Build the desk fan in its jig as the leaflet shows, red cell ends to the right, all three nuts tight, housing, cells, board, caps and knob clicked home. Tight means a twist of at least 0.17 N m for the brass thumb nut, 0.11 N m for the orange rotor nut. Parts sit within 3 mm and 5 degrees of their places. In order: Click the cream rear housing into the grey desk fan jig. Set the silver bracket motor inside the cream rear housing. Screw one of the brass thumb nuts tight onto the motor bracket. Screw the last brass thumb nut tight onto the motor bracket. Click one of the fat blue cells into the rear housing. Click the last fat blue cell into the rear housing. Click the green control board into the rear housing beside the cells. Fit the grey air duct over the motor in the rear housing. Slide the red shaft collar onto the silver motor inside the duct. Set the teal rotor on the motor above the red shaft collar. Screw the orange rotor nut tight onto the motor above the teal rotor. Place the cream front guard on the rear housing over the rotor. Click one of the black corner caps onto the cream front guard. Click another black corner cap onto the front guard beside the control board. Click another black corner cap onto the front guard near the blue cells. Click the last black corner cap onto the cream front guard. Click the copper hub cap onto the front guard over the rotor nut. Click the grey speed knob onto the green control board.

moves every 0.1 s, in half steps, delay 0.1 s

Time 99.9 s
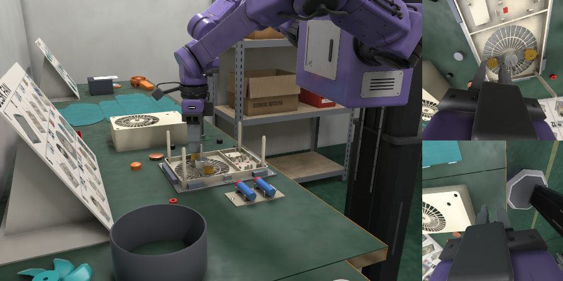C519 R494565545500600500591500542022e530486616 L490576465500600500493500400031e546485412

L522452468500458498500e535468479
L529480453500438498500e538470476
L535498444498426498500e543472473
L539506439498418500500
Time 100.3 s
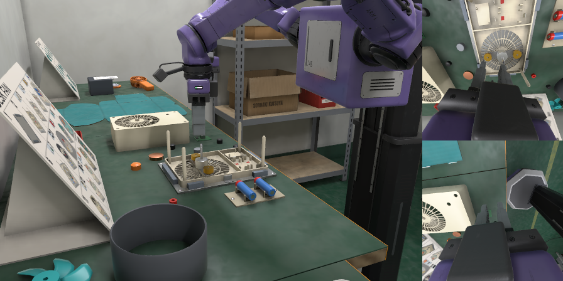C519 R494565545500600500591500542022e530486616 L493568459500600501519501402031e553480408

L541510438500418500500
L541512438500416500500
L541514438500416498500
L539516437498416498500e542482479
